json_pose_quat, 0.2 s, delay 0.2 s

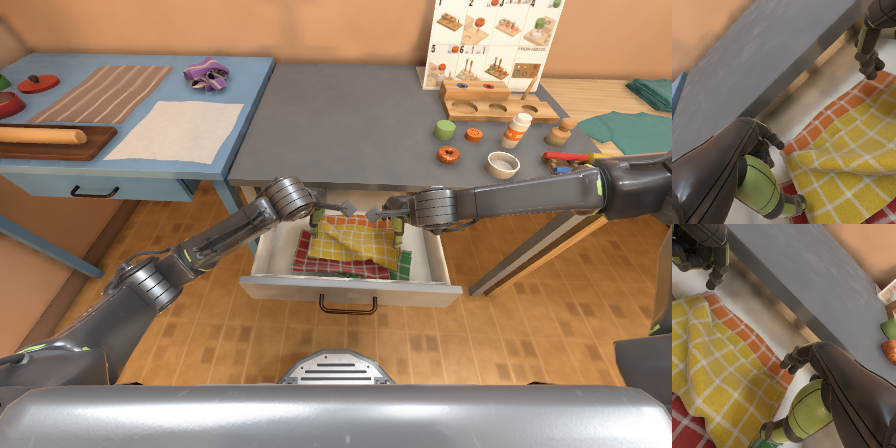R 452 -145 781, -5 0 -100, 99 11 -5, 74, tips 15 2 125, 24 91 126, 6 92 125, -10 40 66, -22 39 59. L 476 45 782, -3 0 -100, -98 19 3, 44, tips 15 -6 125, 15 -87 125, 6 -44 74, -10 -41 66, -21 -39 59. Base. Head 0 54. Camera 95 -1 1308, 58 0 -82, 0 -100 0
{"right": {"position": [0.452, -0.145, 0.781], "rotation": [0.021, -0.667, -0.745, 0.018], "gripper": 0.074, "thumb": [0.015, 0.002, 0.125], "index": [0.024, 0.091, 0.126], "middle": [0.006, 0.092, 0.125], "ring": [-0.010, 0.040, 0.066], "little": [-0.022, 0.039, 0.059]}, "left": {"position": [0.476, 0.045, 0.782], "rotation": [0.010, 0.636, -0.771, -0.009], "gripper": 0.044, "thumb": [0.015, -0.006, 0.125], "index": [0.015, -0.087, 0.125], "middle": [0.006, -0.044, 0.074], "ring": [-0.010, -0.041, 0.066], "little": [-0.021, -0.039, 0.059]}, "base": [0.000, 0.000, 0.000], "head": [-0.001, 0.951]}

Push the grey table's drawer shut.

{"right": {"position": [0.451, -0.145, 0.819], "rotation": [0.021, -0.666, -0.745, 0.019], "thumb": [0.015, 0.003, 0.125], "middle": [0.006, 0.091, 0.125], "little": [-0.021, 0.039, 0.059]}, "left": {"position": [0.474, 0.045, 0.819], "rotation": [0.010, 0.636, -0.772, -0.010], "middle": [0.006, -0.043, 0.074], "ring": [-0.010, -0.041, 0.065]}, "head": [0.001, 0.950]}
